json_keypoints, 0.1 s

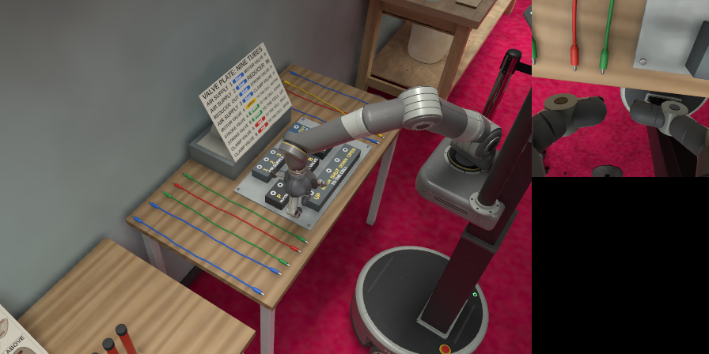R 441 401 988, -14 -3 -99, 16 -99 1, 19, tips 0 -24 158, 30 124 158, 0 19 160, -30 124 158. Base. Camera -118 1347 2344, 41 -54 -74, -79 -61 0
{"arm": {"points": [458.1, 405.0, 1106.8, 438.2, 420.8, 987.9, 444.5, 381.9, 988.2], "thumb": [0.0, -24.3, 157.8], "index": [30.3, 123.6, 158.1], "middle": [0.0, 18.5, 160.0], "ring": [-30.3, 123.6, 158.1]}, "base": [0.0, 0.0, 0.000]}

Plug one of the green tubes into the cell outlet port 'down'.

{"arm": {"points": [461.7, 424.6, 1097.5, 444.3, 441.8, 978.5, 447.2, 404.5, 978.6], "thumb": [0.0, -22.8, 157.3], "index": [30.3, 123.7, 157.6], "middle": [0.0, 15.9, 159.0], "ring": [-30.3, 123.7, 157.6]}, "base": [-0.1, 0.0, 0.000]}
